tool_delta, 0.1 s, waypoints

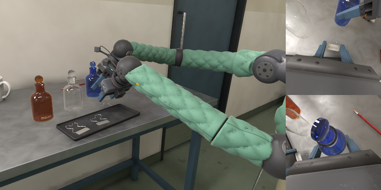R -211 323 968, -63 74 -26, -38 0 93, 69. L -131 334 847, -46 71 54, 76 0 65, 44. Camera 376, 2 35 94, 100 -5 0

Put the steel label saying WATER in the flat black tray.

R500499500500501501495 L512500483500499500495
